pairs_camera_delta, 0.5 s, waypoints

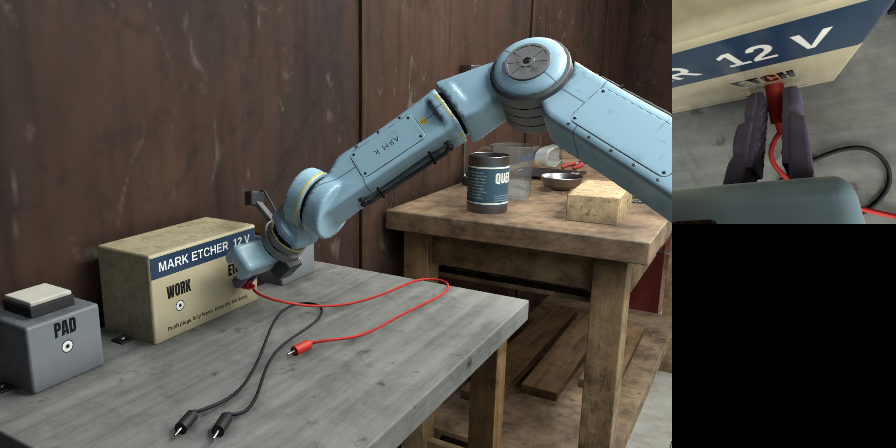R -138 83 1030, -59 58 56, 58 -18 80, 12. Base. Camera 372, -1 -97 -23

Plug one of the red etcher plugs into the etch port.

position x=+1 y=-1 z=+0 rotation rx=+0.1 ry=+0.0 rz=+0.3 grip=+15 | base forward=+0 left=+0 turn_left=+0.0
